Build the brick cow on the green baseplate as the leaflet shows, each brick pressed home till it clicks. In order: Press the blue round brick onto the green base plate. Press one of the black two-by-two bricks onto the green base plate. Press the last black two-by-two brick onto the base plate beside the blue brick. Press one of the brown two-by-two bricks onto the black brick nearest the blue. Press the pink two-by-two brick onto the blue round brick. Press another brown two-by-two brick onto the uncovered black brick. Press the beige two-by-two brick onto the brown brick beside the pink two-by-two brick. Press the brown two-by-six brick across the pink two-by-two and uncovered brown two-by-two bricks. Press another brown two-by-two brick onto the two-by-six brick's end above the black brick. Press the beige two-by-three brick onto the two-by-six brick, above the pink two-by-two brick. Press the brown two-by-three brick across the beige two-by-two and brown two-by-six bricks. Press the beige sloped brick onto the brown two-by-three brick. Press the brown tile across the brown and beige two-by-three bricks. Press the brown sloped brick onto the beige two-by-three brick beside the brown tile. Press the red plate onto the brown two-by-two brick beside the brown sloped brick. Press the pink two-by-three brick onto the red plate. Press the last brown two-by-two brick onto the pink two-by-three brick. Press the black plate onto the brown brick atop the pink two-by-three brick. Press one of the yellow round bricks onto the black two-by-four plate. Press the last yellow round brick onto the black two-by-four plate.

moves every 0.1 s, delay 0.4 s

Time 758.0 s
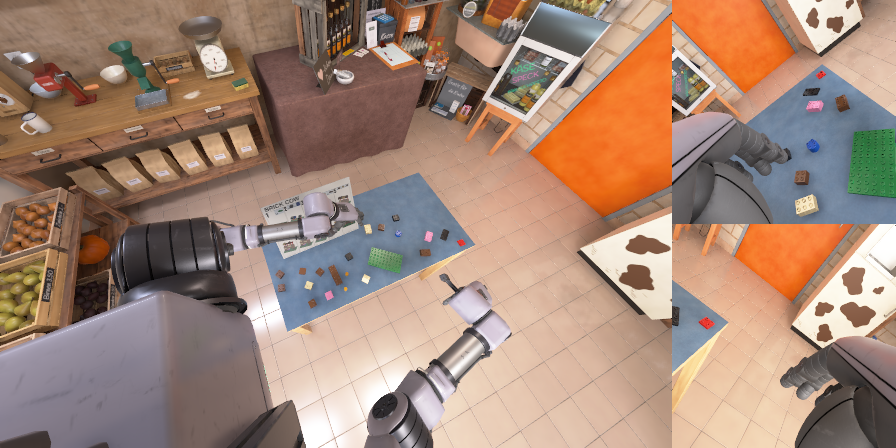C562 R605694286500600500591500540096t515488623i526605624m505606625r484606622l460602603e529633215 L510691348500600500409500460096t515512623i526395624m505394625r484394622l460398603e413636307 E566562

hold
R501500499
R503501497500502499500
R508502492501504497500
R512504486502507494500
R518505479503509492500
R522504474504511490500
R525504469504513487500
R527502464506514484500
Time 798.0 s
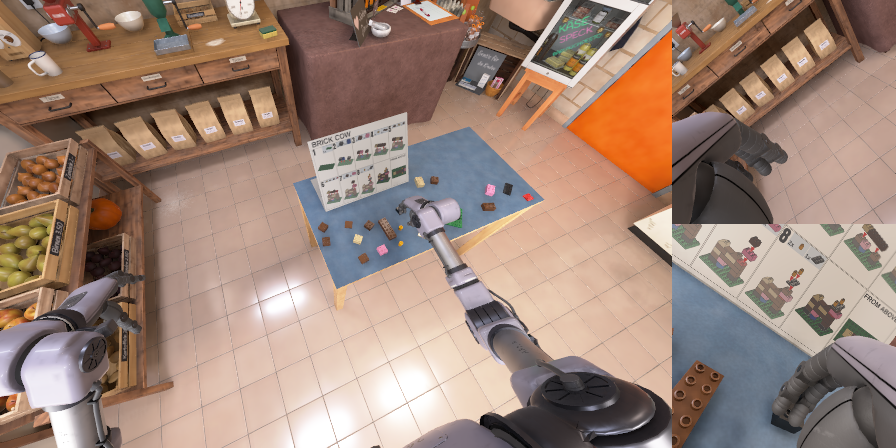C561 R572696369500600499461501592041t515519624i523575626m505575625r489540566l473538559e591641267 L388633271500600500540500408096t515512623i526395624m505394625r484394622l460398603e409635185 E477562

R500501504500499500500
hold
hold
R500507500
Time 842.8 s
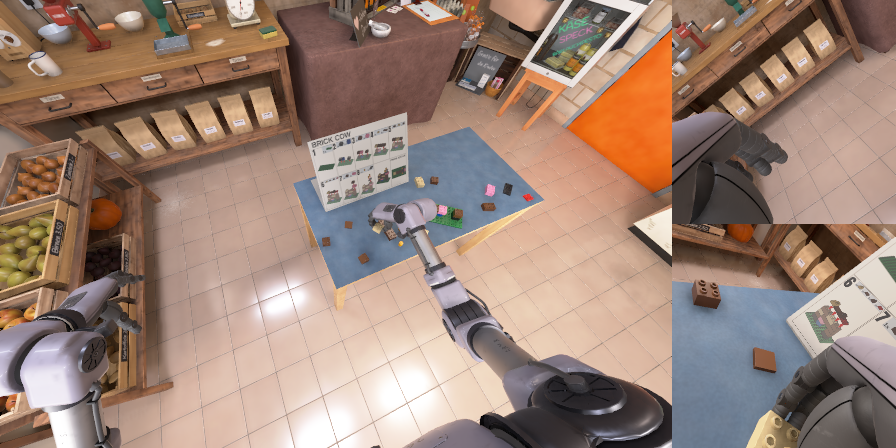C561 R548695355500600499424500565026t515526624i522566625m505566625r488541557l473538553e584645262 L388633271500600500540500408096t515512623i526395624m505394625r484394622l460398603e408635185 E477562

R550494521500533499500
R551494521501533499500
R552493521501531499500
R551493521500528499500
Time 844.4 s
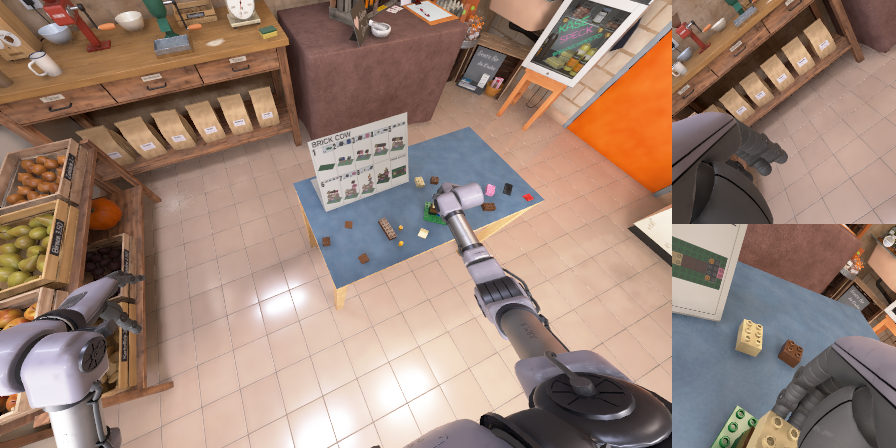C561 R606692379500600500525500597026t515526624i522566625m505566625r488543556l472540551e598635274 L388633271500600500540500408096t515512623i526395624m505394625r484394622l460398603e408635185 E477562

R499505498
R499503500
R499502501
R498502500
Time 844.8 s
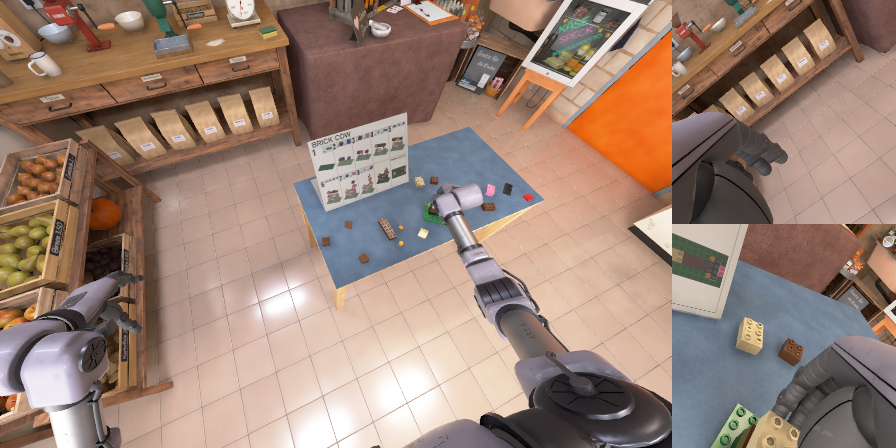C561 R606693378500600500525500597026t515526624i522566625m505566625r488543556l472540551e597635273 L388633271500600500540500408096t515512623i526395624m505394625r484394622l460398603e408635185 E477562

R500501498
R501501497
R502501499
R501501502
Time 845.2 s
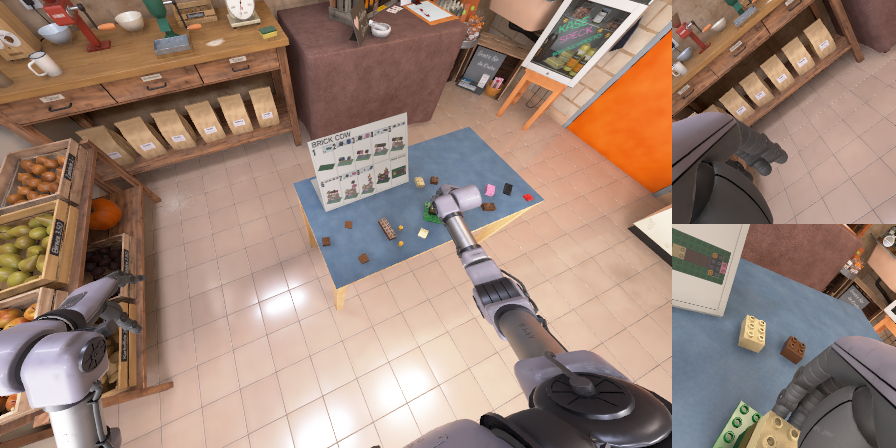C561 R606694378500600500525500597026t515525624i522566625m505566625r488543556l472540551e597635273 L388633271500600500540500408096t515512623i526395624m505394625r484394622l460398603e408635185 E477562

R499501502
R498502500500499499500
R499504498
R499506498500500500500
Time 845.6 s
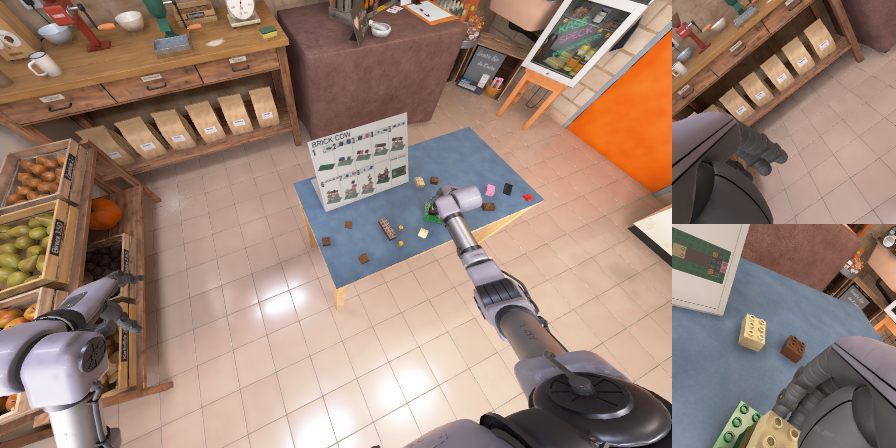C561 R606694378500600500525500597026t514525624i522566625m505566625r488543556l472540551e597635273 L388633271500600500540500408096t515512623i526395624m505394625r484394622l460398603e408635185 E477562

R499508498
R499510497
R499509497
hold
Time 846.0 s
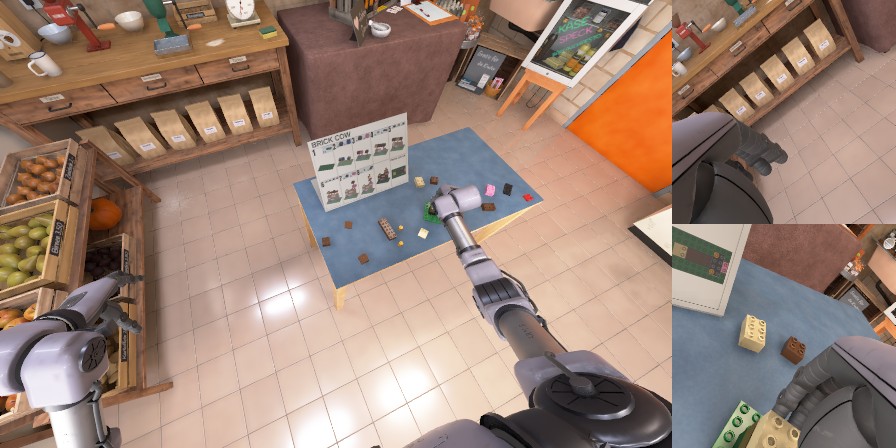C561 R606694378501600500525499597025t514525624i522566625m505566625r488543556l472540551e597635273 L388633271500600500540500408096t515512623i526395624m505394625r484394622l460398603e408635185 E477562

R499505497
R499503498
R499503498
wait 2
R500502499t502518495i499491497m500492497
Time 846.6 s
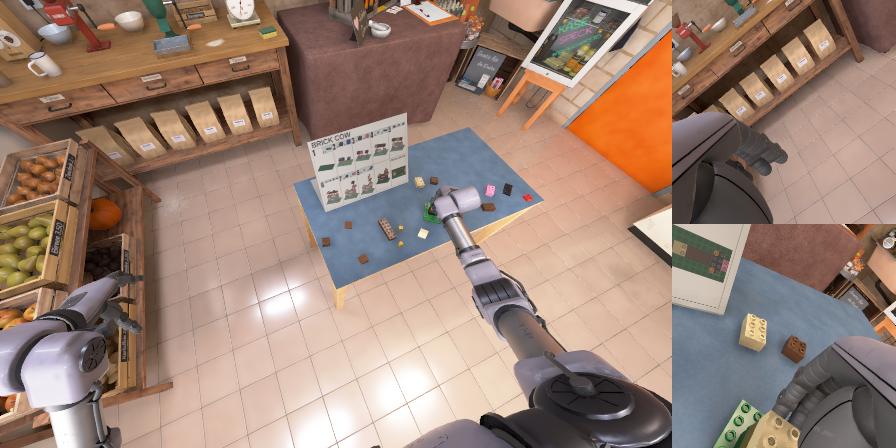C561 R606695378501600500525500597026t514525624i522566625m505566625r488543556l472540551e596635273 L388633271500600500540500408096t515512623i526395624m505394625r484394622l460398603e408635185 E477562

R500501499t500499500i500499500m500499500
Ri500501500m500501500
R500500499
R500499500t500501500i500501500m500501500
R500497500t500499500i500501500m500501500
R500492500t500496500i500505500m500505500
R499487500t501493500i501508500m500508500r500498505l500499504
